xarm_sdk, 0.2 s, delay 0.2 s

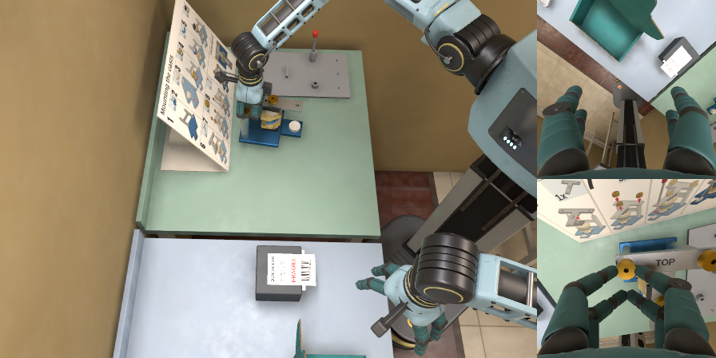R 358 -571 145, 0 0 -100, -80 -60 0, 20, tips 18 -18 131, 19 18 131, -19 7 127, -19 -6 127. L 519 32 386, 0 0 -100, 0 -100 0, 112, tips 19 66 131, 19 -66 131, -19 -66 131, -19 66 131. Camera 799 17 1139, -31 -35 -88, -78 63 2
right.set_servo_cartesian([357.7, -570.9, 145.4, 180.0, 0.2, -52.9])
right.set_gripper_position(150)
right.move_thumb(18.4, -18.0, 130.7)
right.move_index(18.6, 17.9, 130.9)
right.move_middle(-18.6, 6.8, 127.0)
right.move_ring(-18.6, -5.9, 126.8)
left.set_servo_cartesian([519.3, 32.0, 385.5, -179.9, 0.1, 0.0])
left.set_gripper_position(850)
left.move_thumb(18.6, 66.1, 131.0)
left.move_index(18.6, -66.1, 131.0)
left.move_middle(-18.6, -66.1, 131.0)
left.move_ring(-18.6, 66.1, 131.0)

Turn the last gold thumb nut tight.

right.set_servo_cartesian([378.3, -569.6, 145.6, 179.7, 0.2, -114.8])
right.set_gripper_position(38)
right.move_thumb(18.5, -6.6, 126.9)
right.move_index(18.6, 0.8, 124.2)
right.move_middle(-18.6, 2.4, 125.1)
right.move_ring(-18.6, -1.9, 124.4)
left.set_servo_cartesian([519.4, 32.3, 385.5, -179.9, 0.1, 0.0])
